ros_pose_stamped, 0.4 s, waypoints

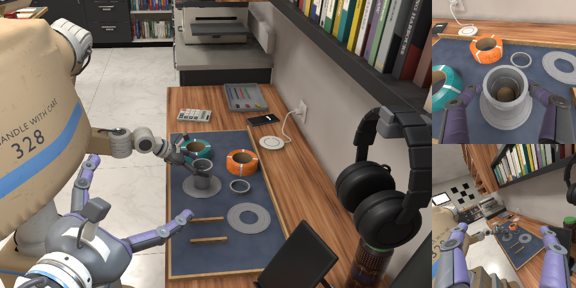R 377 -229 529, 16 98 -7, 90 -17 -39, 126, tips 0 -74 146, 0 74 147. L 344 405 100, 71 35 -61, 45 -89 0, 67, tips 0 45 146, 0 -39 146. Base. Camera 532 -587 850, -12 83 -54, 99 15 1
right_pose: {position: {x: 0.3774, y: -0.2294, z: 0.5291}, orientation: {x: -0.640, y: -0.354, z: -0.421, w: 0.537}}
right_gripper: {position: 0.1261}
right_thumb: {thumb_x: 0.0000, thumb_y: -0.0744, thumb_z: 0.1461}
right_index: {index_x: 0.0000, index_y: 0.0736, index_z: 0.1467}
left_pose: {position: {x: 0.3439, y: 0.4051, z: 0.1003}, orientation: {x: -0.874, y: -0.206, z: -0.428, w: 0.101}}
left_gripper: {position: 0.0668}
left_thumb: {thumb_x: 0.0000, thumb_y: 0.0446, thumb_z: 0.1458}
left_index: {index_x: 0.0000, index_y: -0.0388, index_z: 0.1462}
base: {forward: 0.0000, left: 0.0000, turn_left: 0.000}

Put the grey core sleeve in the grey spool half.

right_pose: {position: {x: 0.3775, y: -0.2293, z: 0.5291}, orientation: {x: -0.640, y: -0.354, z: -0.421, w: 0.536}}
left_pose: {position: {x: 0.3435, y: 0.4048, z: 0.0642}, orientation: {x: -0.874, y: -0.206, z: -0.428, w: 0.101}}
left_gripper: {position: 0.0523}
left_thumb: {thumb_x: 0.0000, thumb_y: 0.0172, thumb_z: 0.1410}
left_index: {index_x: 0.0000, index_y: -0.0007, index_z: 0.1343}
